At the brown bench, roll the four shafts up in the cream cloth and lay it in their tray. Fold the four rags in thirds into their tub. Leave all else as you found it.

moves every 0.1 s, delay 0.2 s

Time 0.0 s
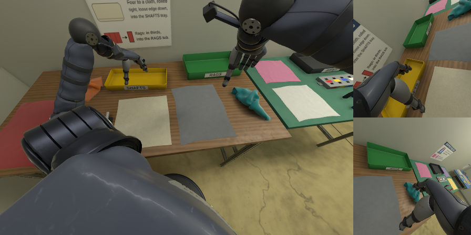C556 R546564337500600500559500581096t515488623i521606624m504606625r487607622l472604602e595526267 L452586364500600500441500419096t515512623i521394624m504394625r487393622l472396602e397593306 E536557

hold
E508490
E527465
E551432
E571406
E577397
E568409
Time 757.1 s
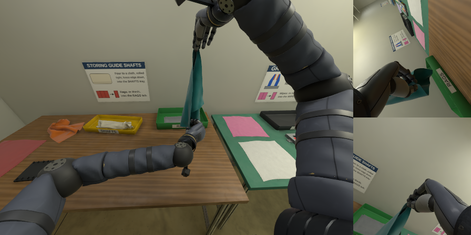C534 R517505374489582557498443582000t514540626i520549625m504549626r488547622l472549609e589527319 L516590360474526593404499473000t515461625i521447626m504446626r488450622l472448610e427573291 E478534

Lm500504499
Lt500490497i499506498
Lt501483495i499509497m501505498
Lt501479493i499511496m501506497
hold
Li498511496
Lm501507497
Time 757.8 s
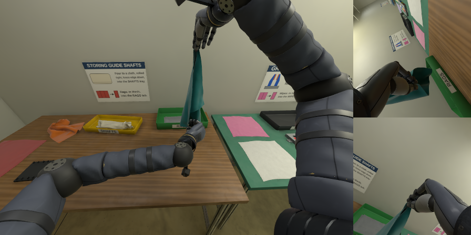C534 R517505374489582557498443582000t514540626i520549625m504549626r488547622l472549609e589527319 L516590360474526593404499473000t516461626i522448626m504449627r487453622l472451610e427573291 E478534

hold
hold
hold
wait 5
R500498502500498499500 L500496496499500499500
R500497504500496499500 L500493491497501498500
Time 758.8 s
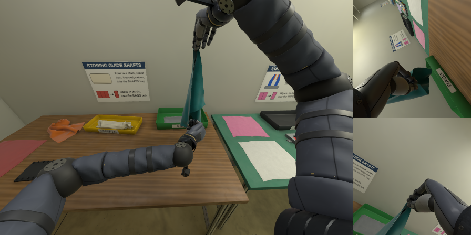C534 R517505374489582557498443582000t514540626i520549625m504549626r488547622l472549609e589527319 L516590360474526593404499473000t516461626i521448626m504449627r487453622l472451610e427573291 E478534

R500497505500495498500 L500491489495502497500
R499497506500495498500 L500491488494502497500
R499496507500494497500 L499490487494502497500
R499496508500493497500 L499488485494502497500
R499497509500492497500 L499487484493502497500e492486500
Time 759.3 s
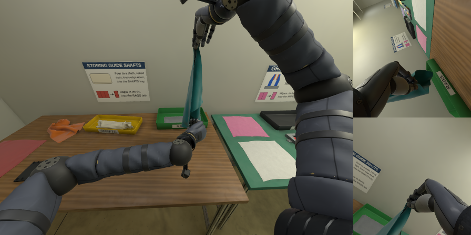C534 R517504377488582556488443581000t514540626i520549625m504549626r488547622l472549609e589528320 L516586354478535591403502476000t516461626i521448626m504449627r487453622l472451610e425571291 E478534

R499498509500492497500 L500486483492503496500e491478500
R499498509500491497500 L499486482491503496500e489474499
R499498510500491496500 L499485481491503496500e492476499
R499500510500490496500 L500484480491503495500
R499501510500489496500 L499483480490503495500
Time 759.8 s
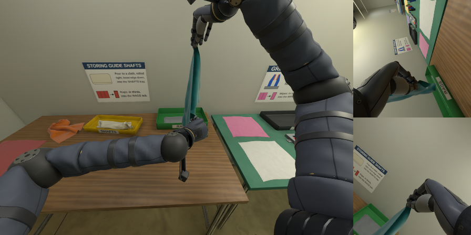C534 R516503382484583553472445579000t514540625i520549625m504550626r488547622l472549609e589529320 L516579345485549586402505480000t516461626i521448626m504449627r487453622l472451610e420560290 E478534

R499502511500489496500 L499481480489503495500
R499505510500489495500 L499482480489504495500
R499507509500489495500e502502501 L499482480489504495500
R498509509499489495500 L499482480489504495500
R499511509499489496500 L499483480489504494500
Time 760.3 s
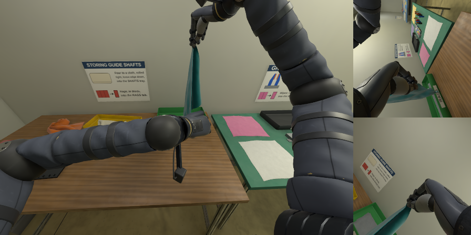C534 R515505387481585549452449571000t514540625i520549625m504550626r488547622l472549609e589531321 L516570334496566575402511485000t516461626i521448626m504449627r487453622l472451610e415553289 E478534

R499513509500488496500 L499484482489504494500
R499516508500488495500 L499484483489504495500
R498518507499488495500 L499484483488504495500
R498519506499488495500 L499485484488503494500
R498520505500488495500 L499486485489503494500
